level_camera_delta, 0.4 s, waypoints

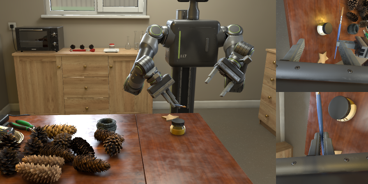R 159 389 1156, 62 77 -11, -76 57 -30, 6. L 327 313 1145, -62 70 -35, -76 -64 8, 75. Camera 498, 0 28 96, 100 -1 0

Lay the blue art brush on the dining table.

R441509495484478519499 L540485505500500500501
